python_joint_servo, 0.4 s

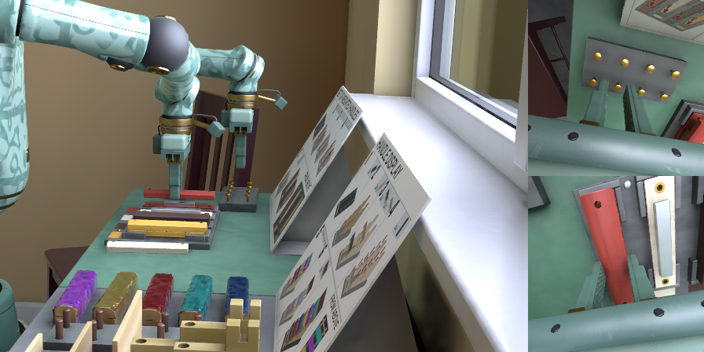R joints 89 -2 -109 79 107 -83 121, 440 60 56, 0 0 -100, -23 -97 0, 29. L joints 75 25 -71 64 100 -107 57, 599 200 88, 0 0 -100, -23 -97 0, 21. Torso joints 295. Camera 235 -1672 460, 21 95 -21, 98 -21 4
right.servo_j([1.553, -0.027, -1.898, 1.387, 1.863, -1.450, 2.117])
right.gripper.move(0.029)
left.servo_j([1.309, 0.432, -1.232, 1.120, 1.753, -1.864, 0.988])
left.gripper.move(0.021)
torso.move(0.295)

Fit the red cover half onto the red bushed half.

right.servo_j([1.526, -0.030, -1.907, 1.367, 1.837, -1.433, 2.102])
right.gripper.move(0.000)
